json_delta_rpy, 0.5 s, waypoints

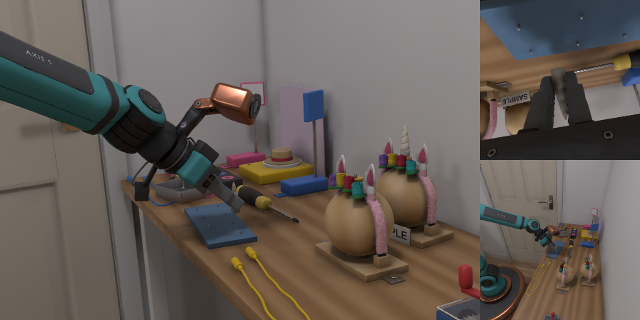R 576 133 60, 70 -9 -71, 13 99 0, 14. Base. Camera 130 -716 352, 47 85 -23, 87 -49 -6

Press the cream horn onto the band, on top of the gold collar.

{"arm": {"position": {"x": -0.4, "y": -104.8, "z": 62.9}, "rotation": {"roll": -0.2, "pitch": -0.3, "yaw": 0.7}, "grip": 0.00}, "base": {"forward": 0.0, "left": -0.1, "turn_left": 0.0}}
